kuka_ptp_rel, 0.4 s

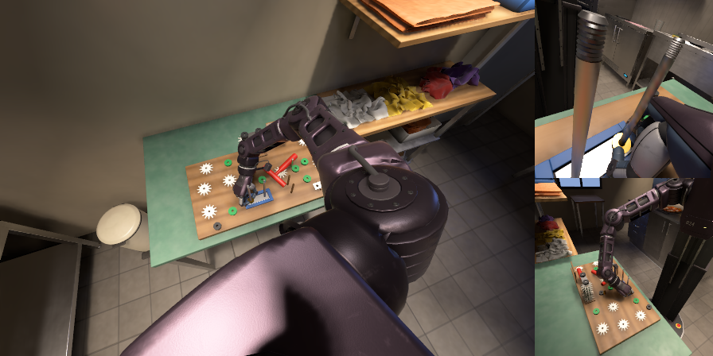R joints 61 38 -114 68 134 -57 -91, 349 -165 28, -37 -7 -93, -19 98 1, 10, tips 15 23 91, 15 53 92, 5 37 54, -8 36 48, -18 35 43. Torso joints 809. Base. Head -39 62. Camera 101 -44 711, 37 -30 -88, -64 -77 0

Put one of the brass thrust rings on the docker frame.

PTP_REL {A1 0.16, A2 0.15, A3 -0.15, A4 0.50, A5 -0.32, A6 0.44, A7 0.34}
GRIP(7.2)
SET_thumb({thumb_x -1.1, thumb_y -2.9, thumb_z 1.2})
SET_index({index_x -1.2, index_y 3.0, index_z 1.9})
SET_middle({middle_x 0.3, middle_y -1.2, middle_z 3.3})
SET_ring({ring_x 0.1, ring_y -0.8, ring_z 1.3})
SET_little({little_x -0.3, little_y -1.0, little_z 2.1})
